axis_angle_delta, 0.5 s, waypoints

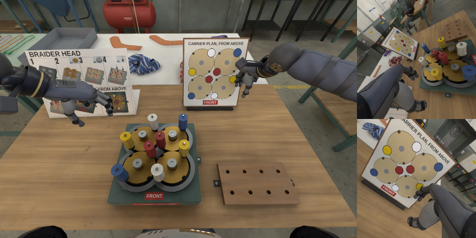R 599 -259 168, 0 0 -100, 100 4 0, 51, tips 15 14 125, 24 79 126, 6 79 125, -10 40 66, -22 39 59. L 402 249 229, -2 -2 -100, -55 84 0, 65, tips 15 -7 124, 24 -87 125, 7 -87 125, -10 -40 66, -22 -39 60. Base. Head 0 52. Camera 125 0 569, 62 0 -78, 0 -100 0

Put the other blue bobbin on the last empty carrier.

right position: 0.1 0.0 0.0; thumb: 0.0 0.0 0.0; index: 0.0 0.0 0.0; ring: 0.0 0.0 0.0; little: 0.0 0.0 0.0
left position: 6.8 4.0 -0.1; rotation: 0.03 -0.02 1.00 34.4; gripper: 6.6; thumb: 0.0 0.0 0.0; index: 0.0 0.0 0.0; middle: 0.0 0.0 0.0; ring: 0.0 0.0 -0.1; little: 0.0 0.0 0.0
base: 0.0 0.0 0.0
